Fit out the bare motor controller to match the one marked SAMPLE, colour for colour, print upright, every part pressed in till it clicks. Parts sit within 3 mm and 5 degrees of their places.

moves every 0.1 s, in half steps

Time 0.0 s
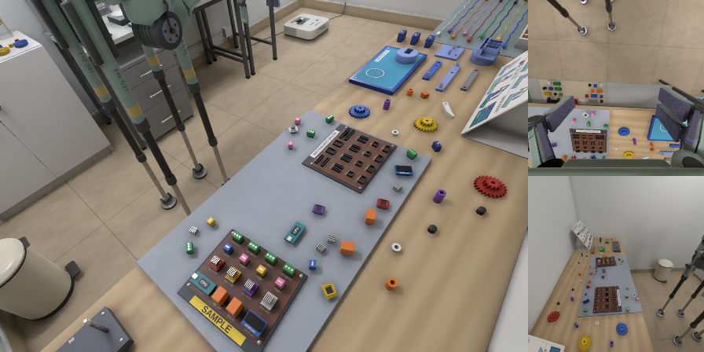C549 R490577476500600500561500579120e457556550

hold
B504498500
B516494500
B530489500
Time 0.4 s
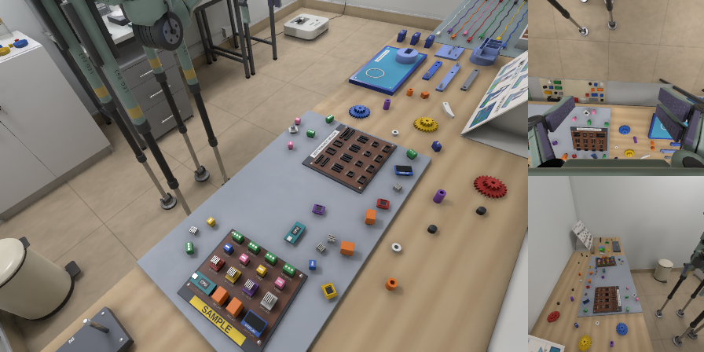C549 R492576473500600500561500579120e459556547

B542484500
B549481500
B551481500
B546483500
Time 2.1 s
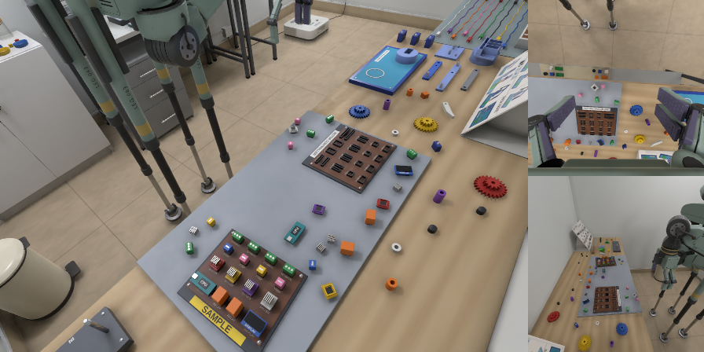C549 R510579442500600500560500580116e475551518

R524534433500494500460e535470464
R529542420499492499460e555486453
R529548414499490499460e561492448
R529552414499490499460e568508444
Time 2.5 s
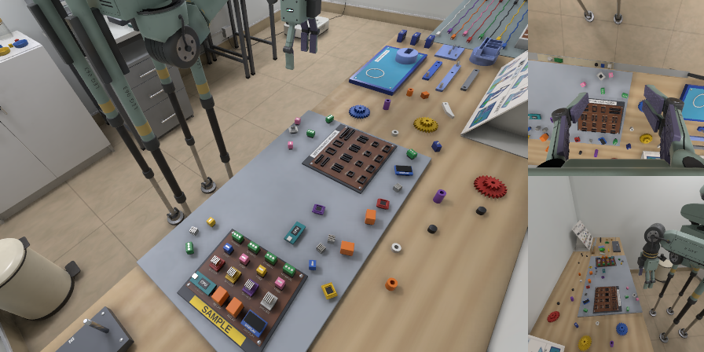C549 R516589425500600501555500584082e486546508

R529556420499492499460e565520444
R524560427499494499460
R517564445499494499463
R512562466
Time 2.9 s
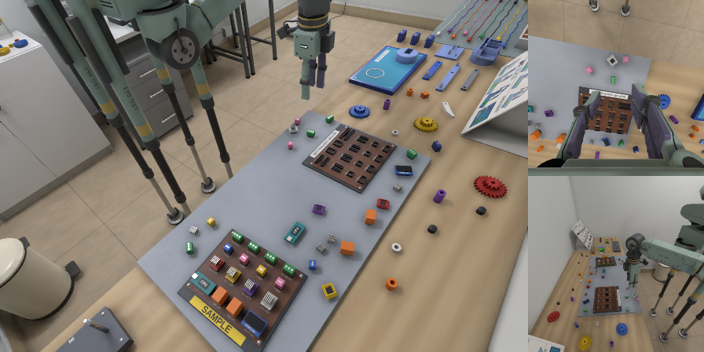C549 R521600411500600501551499586050e498550496

R505562485
R500560494
R501558499
R500554500
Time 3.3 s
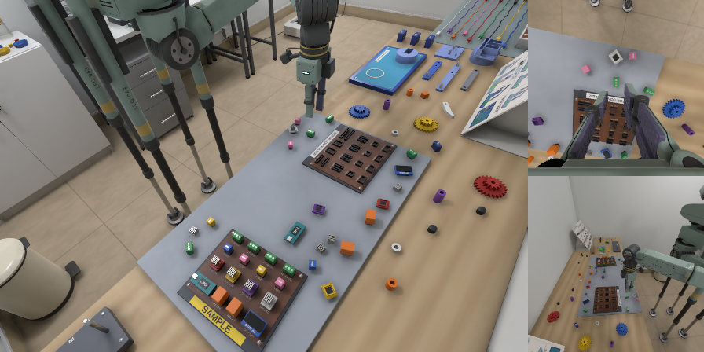C549 R522615408500600500550500587026e501557496

R500548500
R500544500
R500538500
R500530500
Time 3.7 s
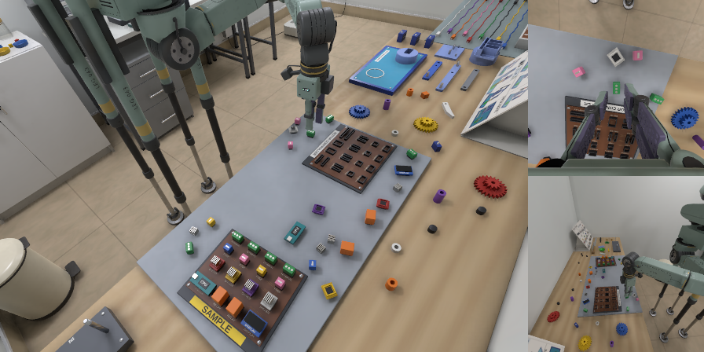C549 R522624408500600500550500587026e502561496

R500520500
R500514500
hold
hold
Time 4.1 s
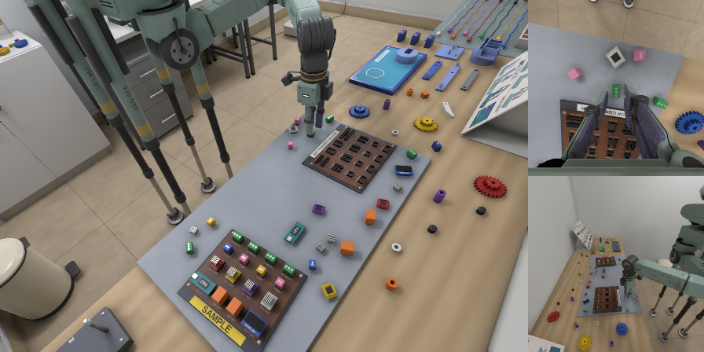C549 R522628408500600500550500587026e503563496

hold
hold
hold
R499510501
R499522501499498501500
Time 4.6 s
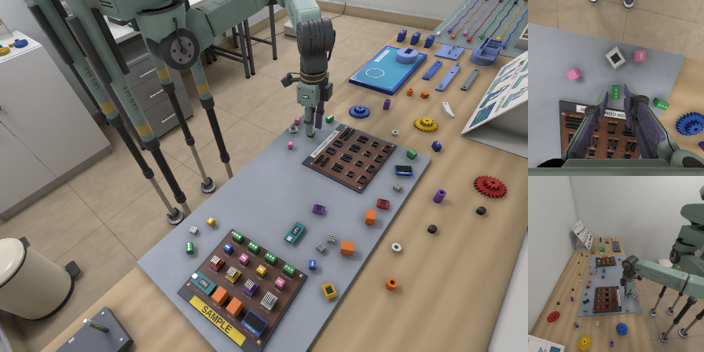C549 R522630409500600500550500587026e503563496

R500524500
R500522500
R500514500
R500508500
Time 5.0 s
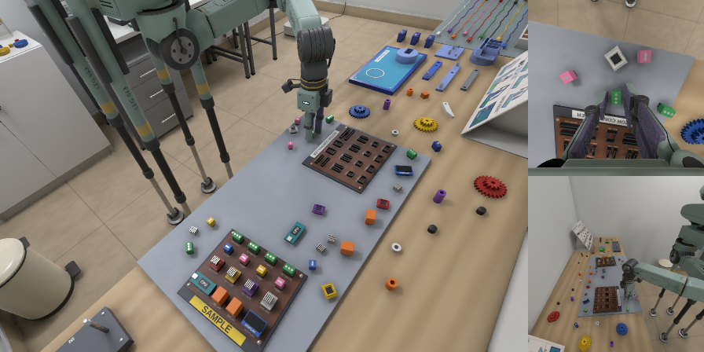C549 R522634409500600499549501587026e503566497

hold
hold
R500500500500500500480
hold
hold
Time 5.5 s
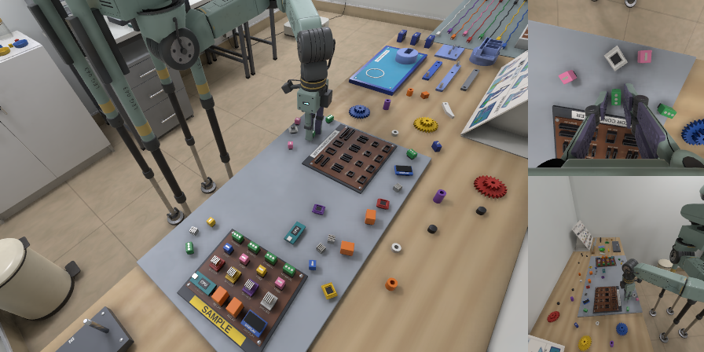C549 R522634409500600499549501587022e503566497

hold
hold
hold
hold
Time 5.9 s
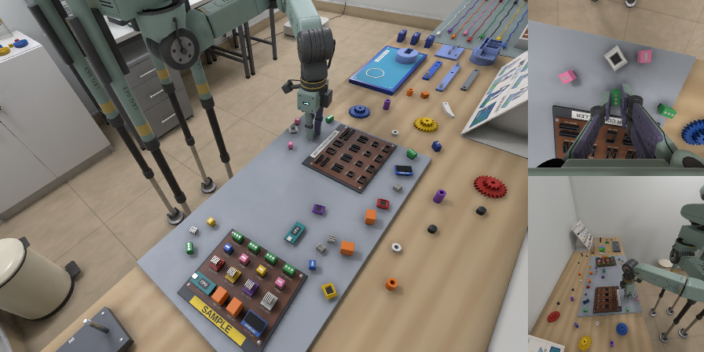C549 R522634409500600499549501587013e503566497

hold
hold
hold
R500488500
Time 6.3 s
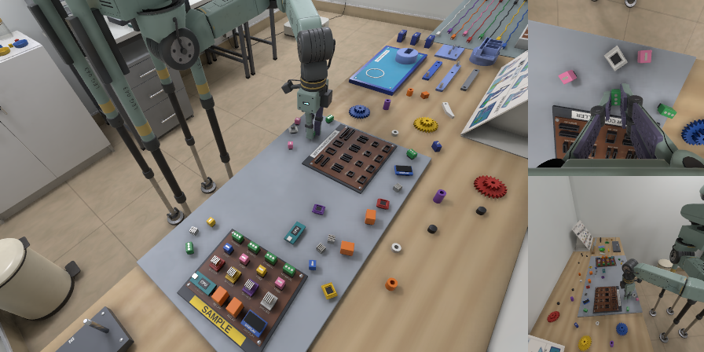C549 R522634409500600499549501587013e503566497

R501474499
R504462493500494500500
R507456485501488501500
R515456475501478501500
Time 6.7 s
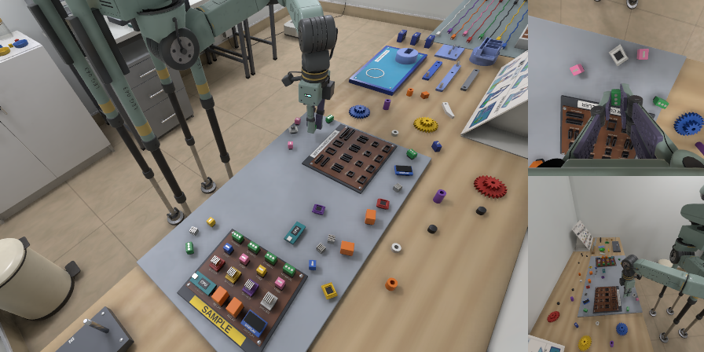C549 R523626407500600500545500589013e503562495

R519466465500470500500
R524482458501466499500
R525494457501464499500
R525500457500462500500
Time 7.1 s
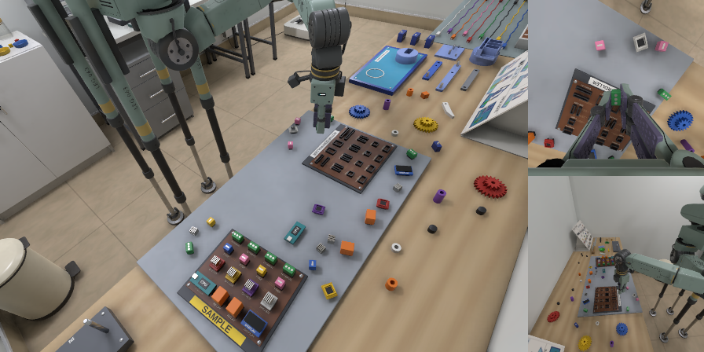C549 R528622398499600501521499598013e508558486

R525500457499462499500
R524500458499464499500
R525500457499464499500
R525500457499464499500
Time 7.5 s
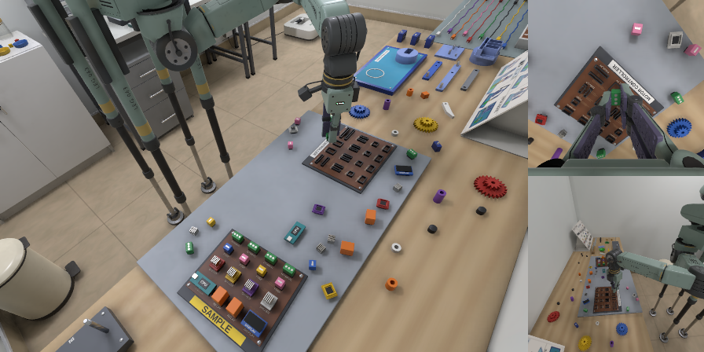C549 R533622389499600500493500600013e512557476

R524500458500464500500
R524500458500464500500
R525500457500462500500
R524500458500464497500
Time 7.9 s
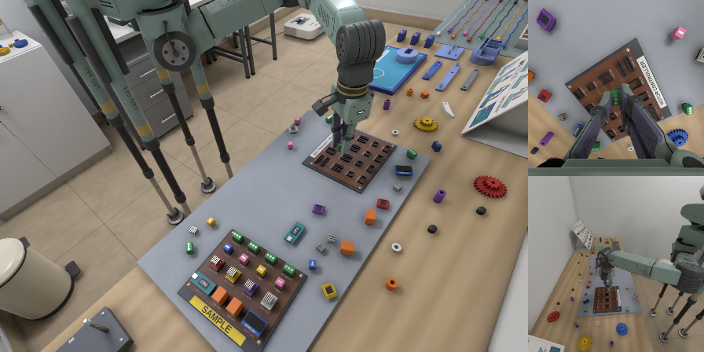C549 R539622379499600500465499593013e515556466

R524500458500464497500
R525500457499464499500
R525500457500464500500
R524502458500464500500
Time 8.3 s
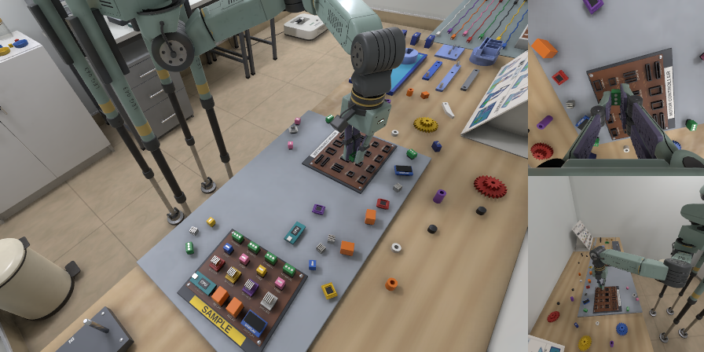C549 R545622370499600500440499580013e517556455

R521504461499466499500
R518512466499472499500
R513520476499482499500
R507522490500490500500
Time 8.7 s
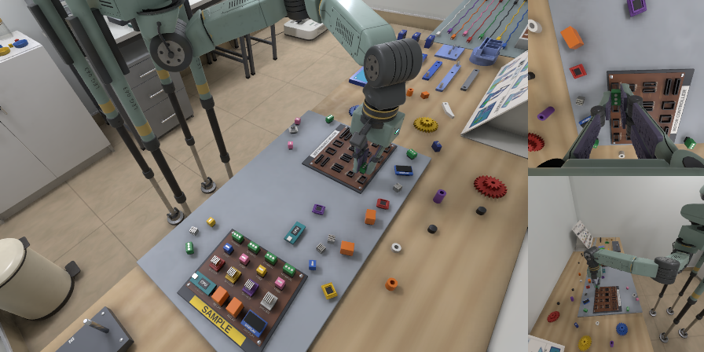C549 R549624363499600500425500566013e518558447

R503518497
hold
hold
hold
hold
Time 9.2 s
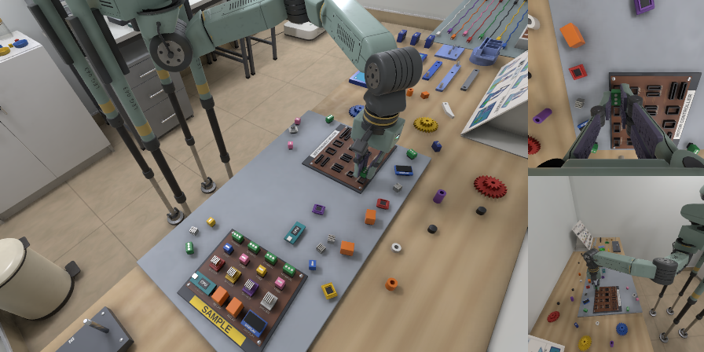C549 R549627362499600500424499565013e518559446

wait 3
R498508504
R498514507500498497500
R500514506
R501512501500500500500
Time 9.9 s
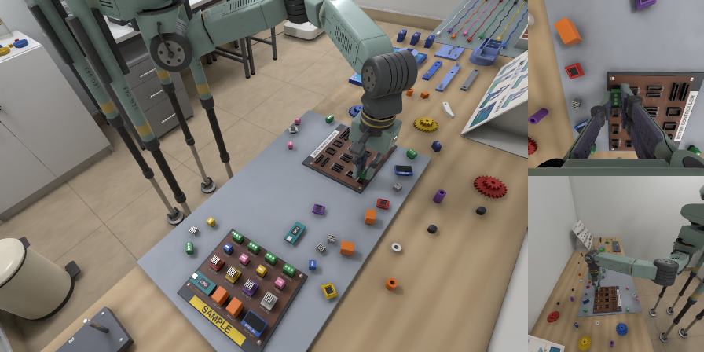C549 R549629363500600500423500564013e518560448

R500512500
R499514499
R500516500
R500518500
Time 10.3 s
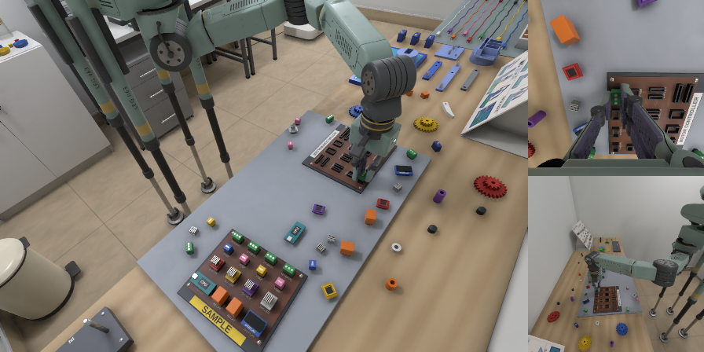C549 R549631363500600500424501564013e518561448

R500524500
R500526500
R500522500
hold
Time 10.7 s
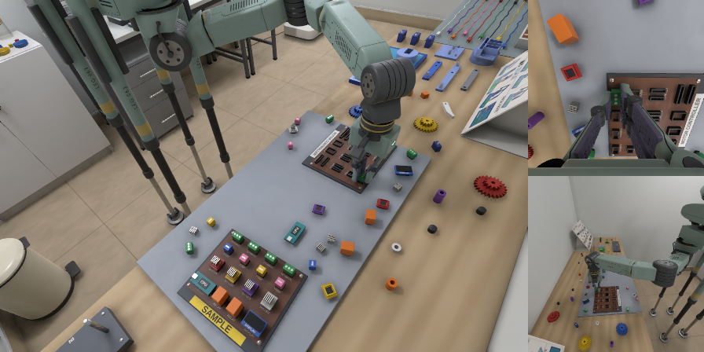C549 R549632363500600500423500564013e519561447

R500512500
R500504500
R499502501
hold
